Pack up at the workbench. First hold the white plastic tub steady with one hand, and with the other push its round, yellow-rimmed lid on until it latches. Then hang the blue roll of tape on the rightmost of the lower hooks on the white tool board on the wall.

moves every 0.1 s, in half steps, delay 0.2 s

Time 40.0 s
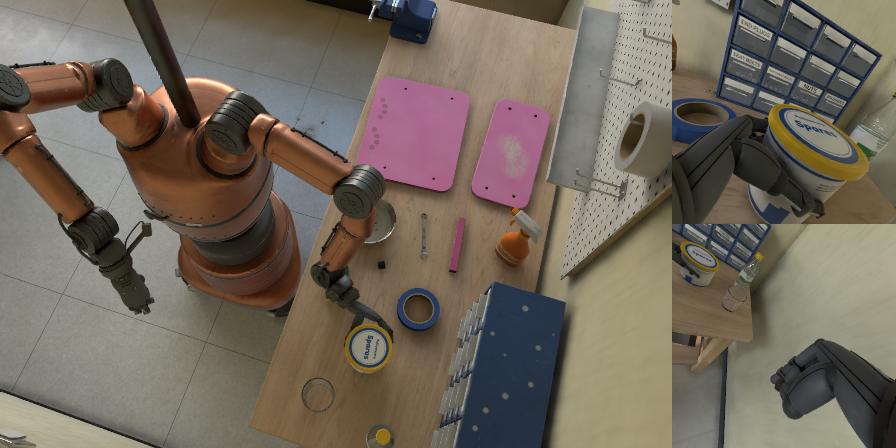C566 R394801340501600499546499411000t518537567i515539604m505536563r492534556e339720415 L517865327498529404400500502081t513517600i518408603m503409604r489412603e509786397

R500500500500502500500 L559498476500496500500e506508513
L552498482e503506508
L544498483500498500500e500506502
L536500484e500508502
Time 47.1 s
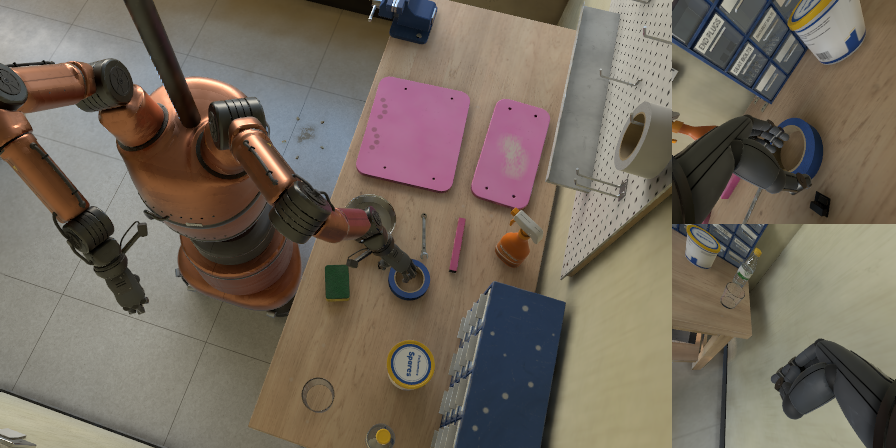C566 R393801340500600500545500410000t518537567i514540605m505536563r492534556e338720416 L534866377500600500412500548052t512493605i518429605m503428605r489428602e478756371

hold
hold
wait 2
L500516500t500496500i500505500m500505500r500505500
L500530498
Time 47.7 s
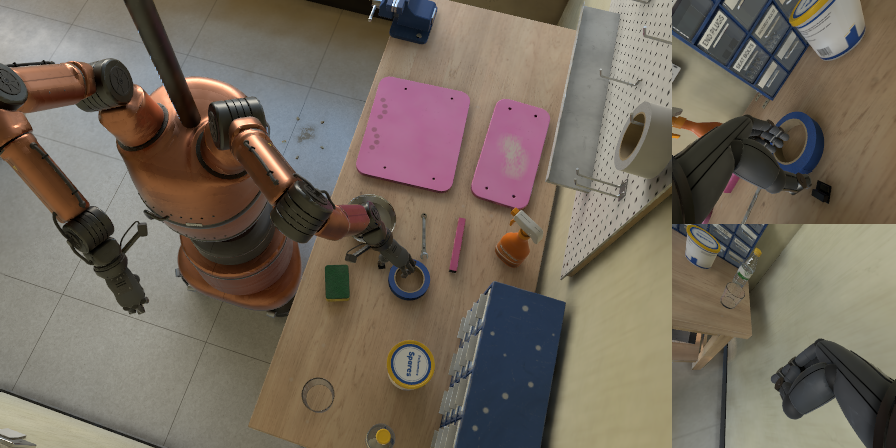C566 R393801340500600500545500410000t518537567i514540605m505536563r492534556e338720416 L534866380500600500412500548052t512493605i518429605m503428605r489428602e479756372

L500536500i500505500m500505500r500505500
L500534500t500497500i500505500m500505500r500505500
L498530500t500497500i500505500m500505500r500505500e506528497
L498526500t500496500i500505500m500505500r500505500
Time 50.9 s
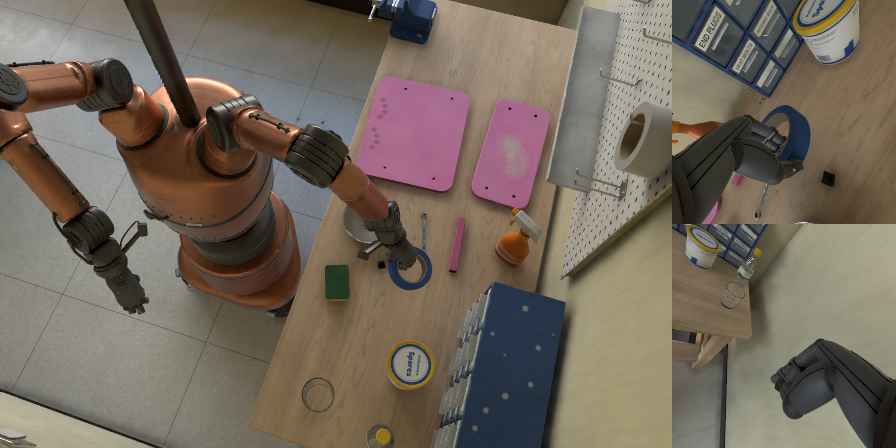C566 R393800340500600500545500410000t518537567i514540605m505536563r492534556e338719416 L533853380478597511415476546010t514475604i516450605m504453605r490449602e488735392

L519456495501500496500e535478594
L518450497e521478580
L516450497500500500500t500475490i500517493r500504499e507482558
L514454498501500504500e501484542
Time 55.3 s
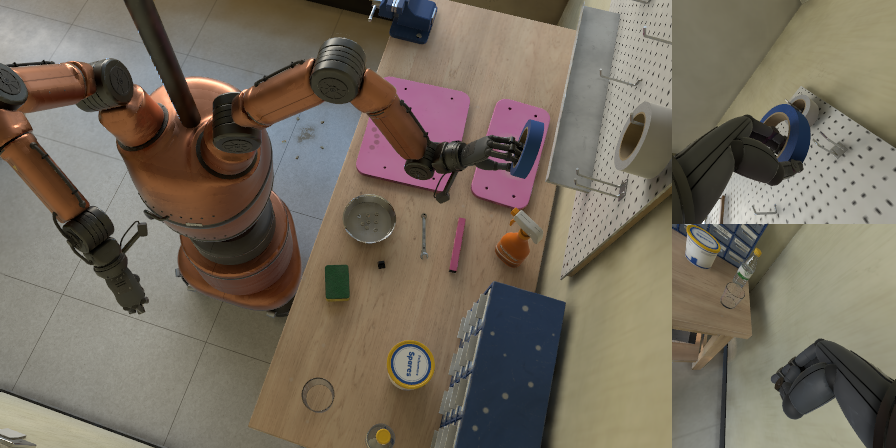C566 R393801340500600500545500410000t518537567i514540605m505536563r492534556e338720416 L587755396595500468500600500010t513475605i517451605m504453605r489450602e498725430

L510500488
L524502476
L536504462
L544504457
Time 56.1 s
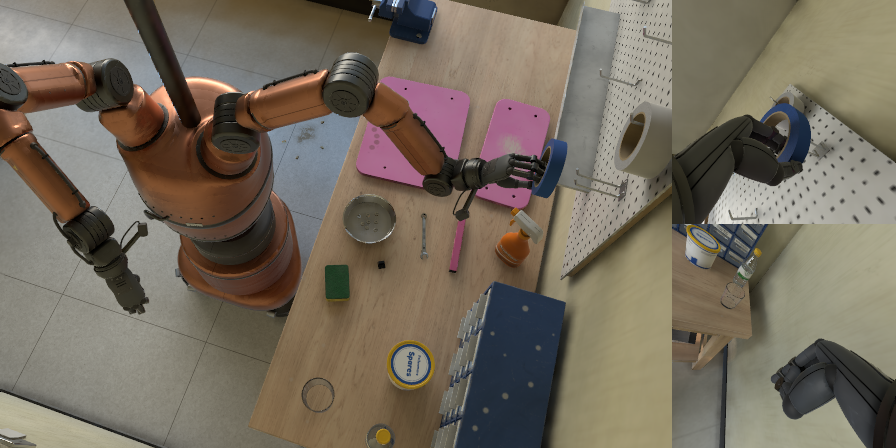C566 R393801340500600500545500410000t518537567i514540605m505536563r492534556e338720416 L599756385595500468500600500011t512475605i517451605m504453605r489449602e505734427

L544500485
L542500487
L535502490
L529508491
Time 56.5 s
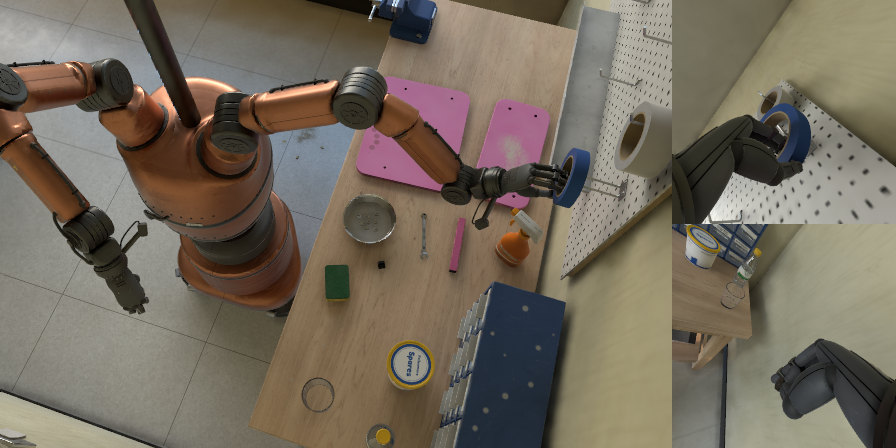C566 R393801340500600500545500410000t518537567i514540605m505536563r492534556e338720416 L609756381595500468500600500011t512475605i517451605m504453605r489449602e509741425

L521514493
L515518495
L514518498
L512518498
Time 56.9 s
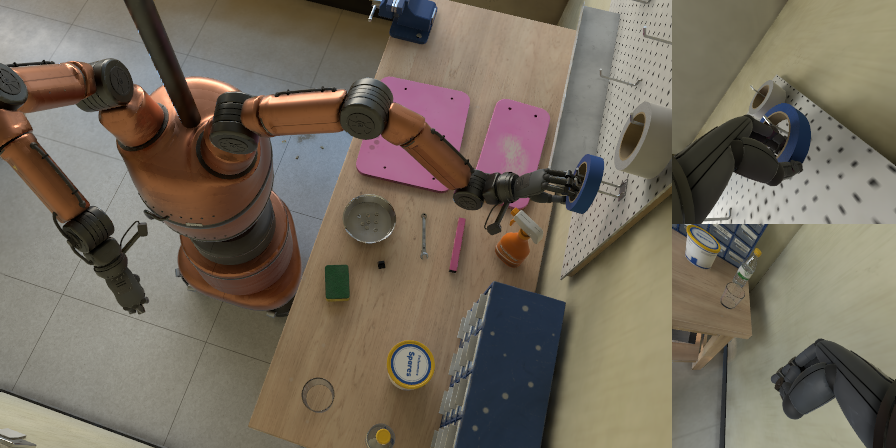C566 R393801340500600500545500410000t518537567i514540605m505536563r492534556e338720416 L614759379595500468500600500011t512475605i517451605m504453605r489449602e512746424

L512520496
L512518496t500475491
L506510499
hold
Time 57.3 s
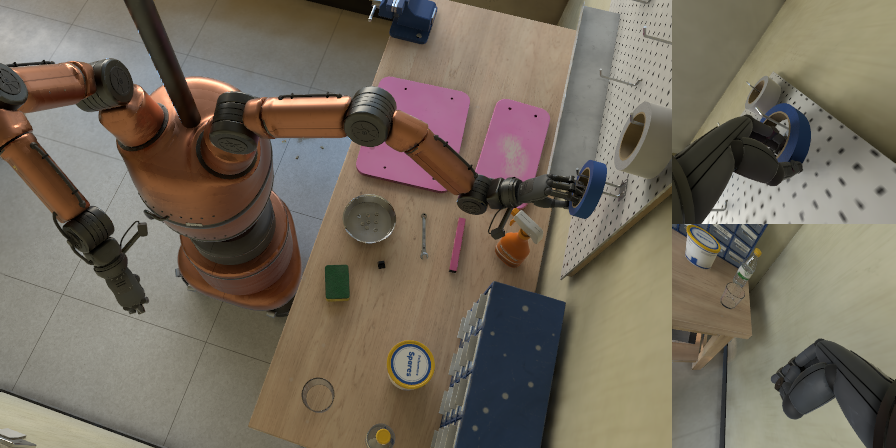C566 R393801340500600500545500410000t518537567i514540605m505536563r492534556e338720416 L617764378595500468500600500011t512476605i517451605m504453605r489449602e514753422

L498500500
L500500500
hold
Lt500480494i500511496m500505498
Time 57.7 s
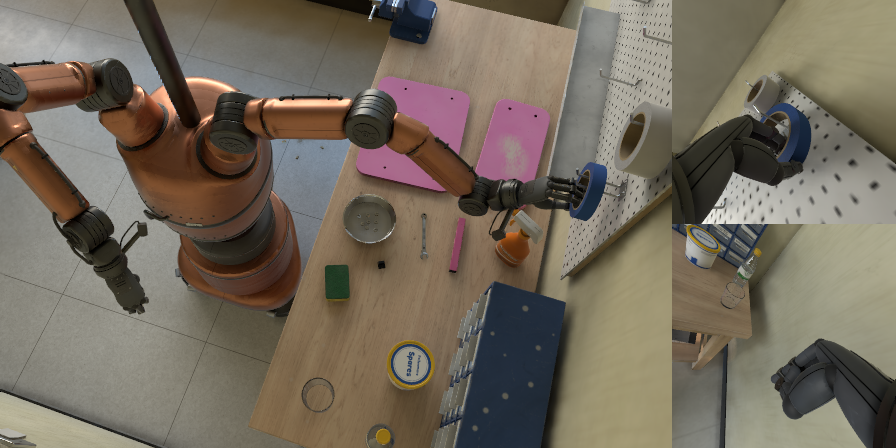C566 R393800340500600500545500410000t518537567i514540605m505536563r492534556e338720416 L617764378595500468500600500011t512476605i517452605m504454605r489449602e514754422

L500502502t500493498i500504499m500502499r500501500
Lt500501500i500499500m500499500r500499500
L500502502t500503500i499497500m500497500r500497500
L500502502t500505500i500495500m500495500r500495500
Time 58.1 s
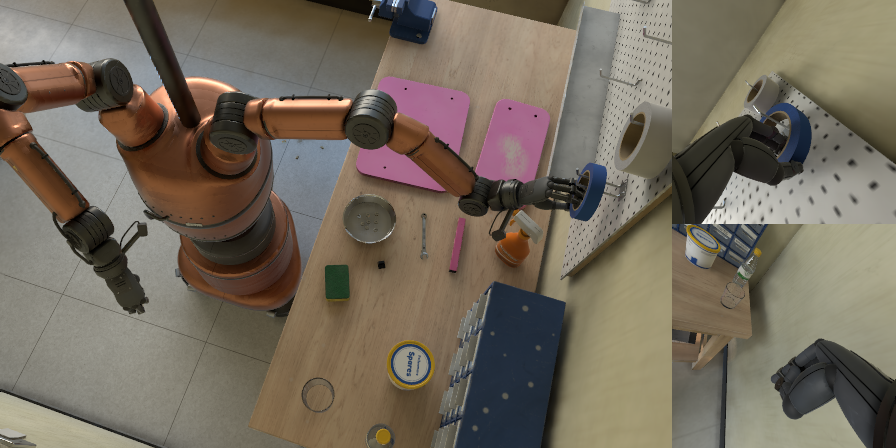C566 R393801340500600500545500410000t518537567i514540605m505536563r492534556e338720416 L617764378595500468500600500012t512477605i518451605m504453606r489448603e514754422

L498502502t500514499i500484499m500483499r500488499
L494500501t501509500i500486500r500488499
L483498505t501505500i500491500m500489500r500492500
L469500509t501499500
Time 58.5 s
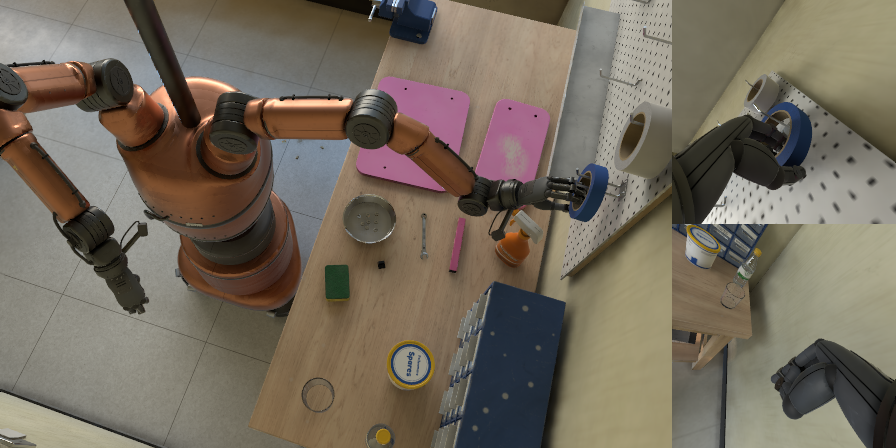C566 R393801340500600500545500410000t518537567i514540605m505536563r492534556e338720416 L617765378595500468500600500037t512487605i517437605m504439605r489437602e514754422

L448502516
L430502521
L423502525
L421504527
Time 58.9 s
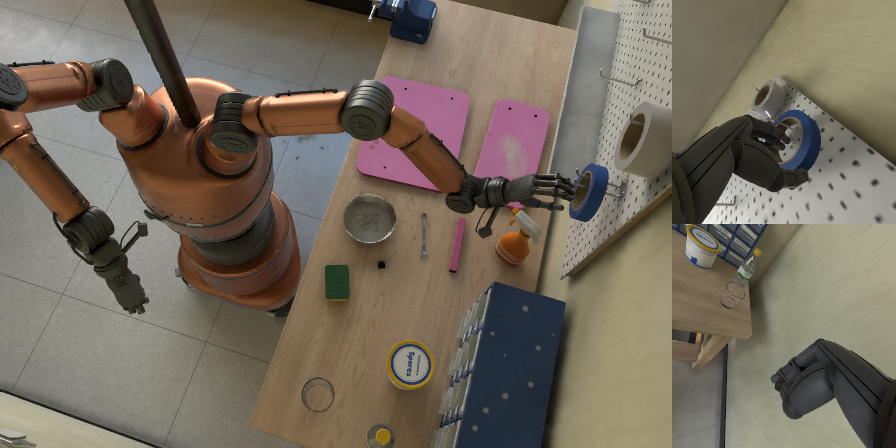C566 R393801340500600500545500410000t518537567i514540605m505536563r492534556e338720416 L608765381595500468500600500039t513487605i517435605m504435605r489434602e512748424

L421504525e474454514
L427504524e476460514
L442502519e481472507
L460502515e486480504
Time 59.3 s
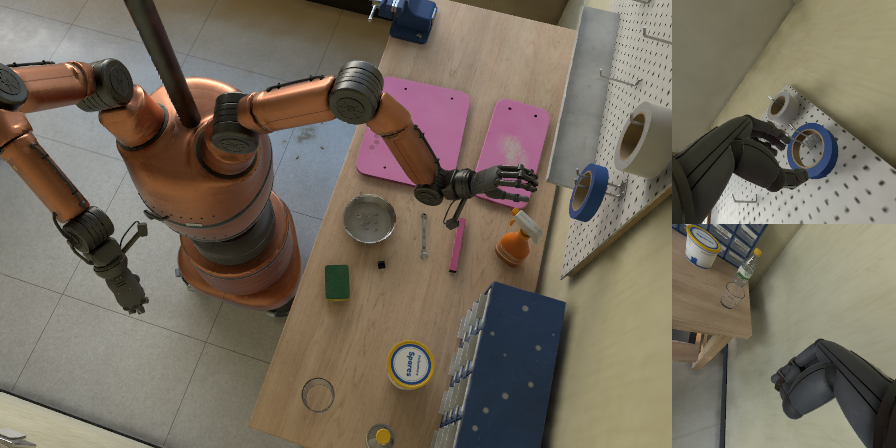C566 R393801340500600500545500410000t518537567i514540605m505536563r492534556e338720416 L591766386595500468500600500039t513486605i517435605m504435605r489434602e507736426

L479502507
hold
L500500500
hold
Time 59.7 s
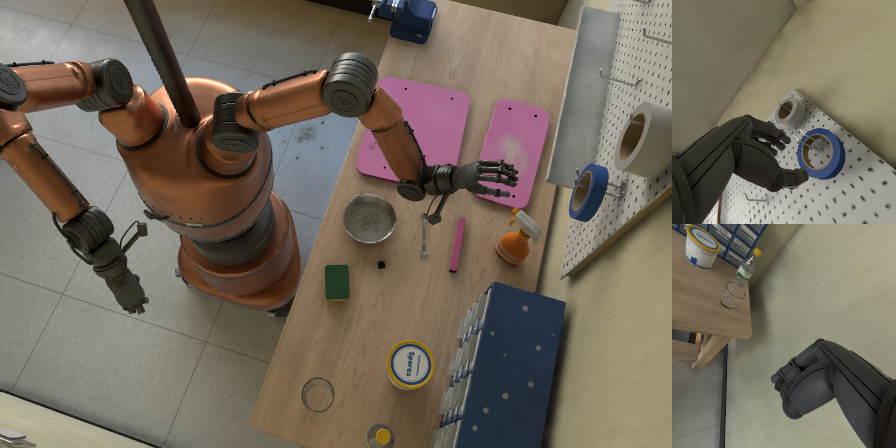C566 R393800340500600500545500410000t518537567i514540605m505536563r492534556e338719416 L584767389595500468500600500039t513486605i517435605m504435605r489434602e504732427

hold
hold
hold
hold
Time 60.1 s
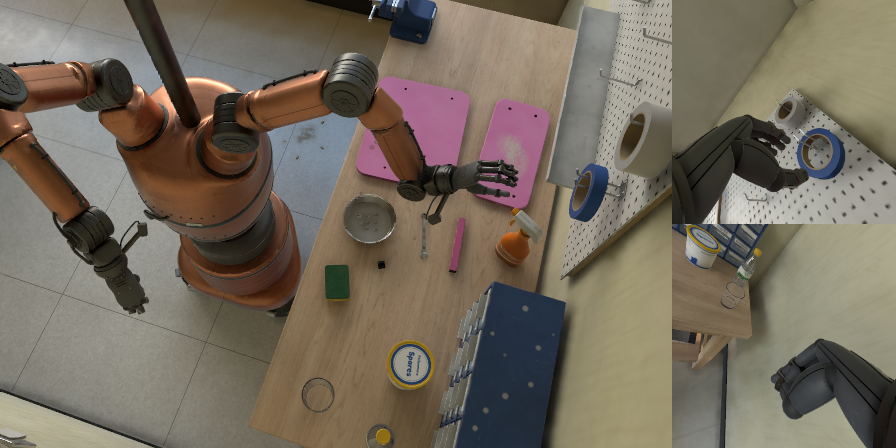C566 R393801340500600500545500410000t518537567i514540605m505536563r492534556e338720416 L584767389595500468500600500039t513486605i517435605m504435605r489434602e504732427

hold
hold
hold
hold
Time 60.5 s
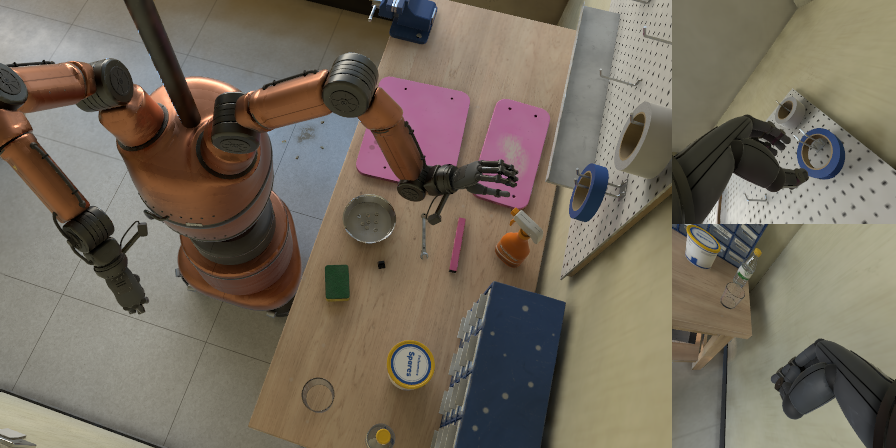C566 R393801340500600500545500410000t518537567i514540605m505536563r492534556e338720416 L584767389595500468500600500039t513486605i517435605m504435605r489434602e504732427

done
